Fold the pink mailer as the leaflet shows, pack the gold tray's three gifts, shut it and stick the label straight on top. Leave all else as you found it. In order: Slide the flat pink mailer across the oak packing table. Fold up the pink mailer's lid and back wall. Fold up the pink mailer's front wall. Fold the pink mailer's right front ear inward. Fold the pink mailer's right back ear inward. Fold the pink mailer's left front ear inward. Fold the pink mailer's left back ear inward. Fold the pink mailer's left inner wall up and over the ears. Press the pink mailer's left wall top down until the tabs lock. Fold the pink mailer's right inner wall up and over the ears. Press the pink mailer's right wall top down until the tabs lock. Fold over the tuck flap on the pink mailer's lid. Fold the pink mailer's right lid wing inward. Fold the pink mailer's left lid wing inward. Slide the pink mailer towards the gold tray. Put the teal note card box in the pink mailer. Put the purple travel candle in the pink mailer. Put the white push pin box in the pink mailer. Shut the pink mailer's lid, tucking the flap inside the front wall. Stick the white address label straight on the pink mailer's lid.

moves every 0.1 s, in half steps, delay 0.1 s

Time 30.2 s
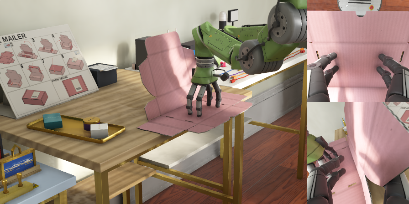C517 R528611686433548443447523582060t519460647i518536646m482541647r482460647e615561662 L536630650499600501438500422101t518558647i518441646m482442646r482558646e568570578

R463522515466534481500i500504500
R466524512466532484500i500504500
R470520511471528487500 Li500504501
R479514509481520492500
R489508506489512496500i500500501
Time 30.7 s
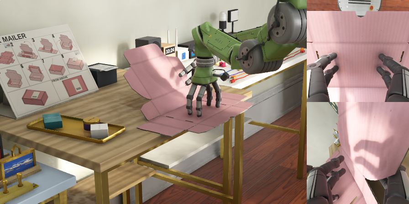C517 R518616690425543449475553581065t519460647i518541646m482541647r482460647e610558667 L536630650499600501438500422101t518558647i518441646m482442646r482558646e568570579

hold
R499500498i500499500
hold
Li500505502r500491502
Lt500500499
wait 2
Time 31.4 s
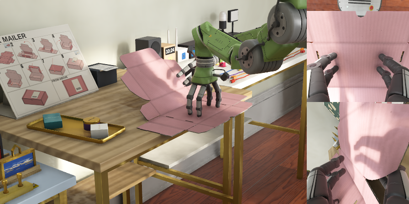C517 R517617690424542450478556580065t519460647i518540647m482541647r482460647e609558667 L536630650499600501438500422100t518558646i518442647m482442646r482558646e568570579

R499500498
Lt500500501
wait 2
L505504491
L503486487497504500500t500497500i500505501m500504500r500492501
L485476479499518498500t500495500i500504500m500506501r500495500
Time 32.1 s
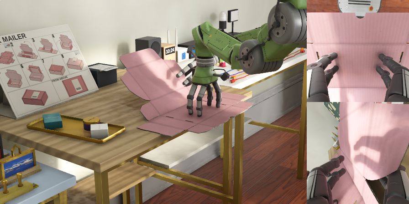C517 R517617690424542450478556580065t519460647i518540647m482541647r482460647e609558667 L537629649500600500437500422099t518558647i518443647m482442646r482554648e568570578

L464472468500534500500i500502499m500506500
L451482455500546500500t500497500i500502499r500501499
L445488452500552500500t500499500i500499499m500501500
L441492450500554500500t500489500i500519500m500519500r500481499
L441492453500556500500t500499500i500501500m500500501r500501500
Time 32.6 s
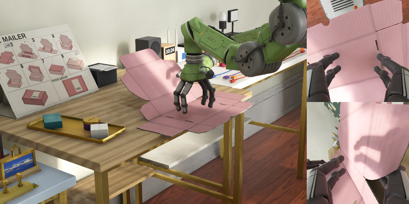C517 R517617690424542450478556580065t519460647i518540647m482541647r482460647e609558667 L526625639500600500413500450090t518553647i518447647m482448646r482551647e566571574

L442494451498556501500m500497500r500504500
R502498499 L444494450498554501500
L447496450500554500500
L448498452501554502500
L452502451500554503500
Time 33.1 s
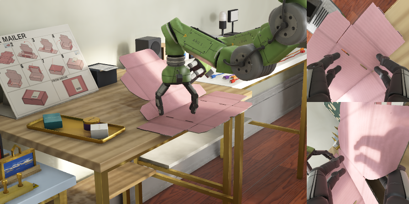C517 R517617690424542450478556580065t519460647i518540647m482541647r482460647e609558667 L509623625500600500400500504087t518552647i518449647m482448647r482552647e561572570

L455504451498554501500
L457506450500554500500
L460508450500554500500
Re500506500 L465514454500552503500e492502494
L468516461500544503500
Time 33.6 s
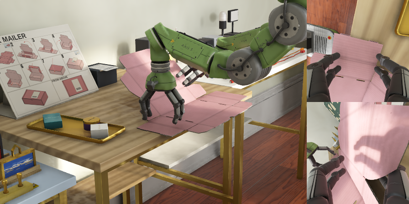C517 R517617690424542450478556580065t519460647i518540647m482541647r482460647e609558667 L498625614501600500412500547087t518552647i518448647m482448647r482552647e558574567

L481524477500526500500
L495530491500510500500
L500532497
R503496497503498500500 L503534497
R514486489518484506500 L505536496
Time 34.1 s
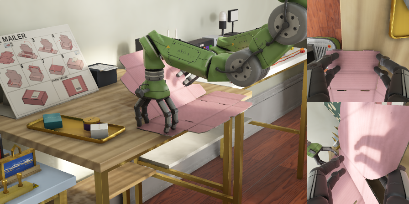C517 R518617690424542450478555580065t519460647i518540647m482541647r482460647e610559667 L494630610500600501421499561090t518552647i518446646m482446646r482550646e556574566

R526476481531470513500 L506536495i500503501m500503501
R531470478537462517500 Lr500503501
R532472476538460518500 Li500505502m500504502r500504501
R536480478539460520500 Lm500505502r500505501
R540490480538462521500 Li500506502m500506502r500506501
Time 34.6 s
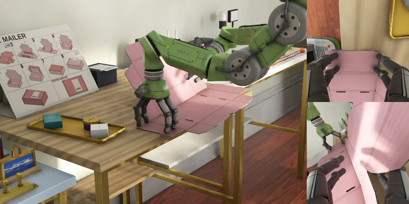C517 R527610684434549443445522581065t519460647i518541646m482541647r482460647e614561662 L494630610500600501421500561091t518552647i518445646m482445646r482549646e556574566

R542498482536462522500 Li500507502
R543502480535460523500t500497500i500502500m500503500r500497500 Lm500507502r500507501
R542510479532464523500t500491500i500508500m500508500r500491500 Li500508502
R539518478530468522500i500508500m500508500 Lm500508502r500508501
R536524478530474522500i500505500 Li500508502
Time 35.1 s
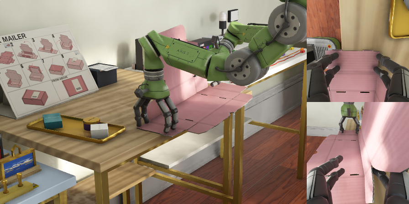C517 R539611680442554439423487562079t519454647i518549646m482545647r482455647e619564658 L494630610500600500421500561090t518552647i518446646m482446646r482550646e556574566

R533528481529476520500 Li500509502
R530534483534476519500i500497501 Lm500508501r500508501
R526536487539476517500i500495501 Lm500508501r500508501
R521534494544474513500i500493501m500498500 Li500509502m500508501r500509501
R514530499548470508500i500492501
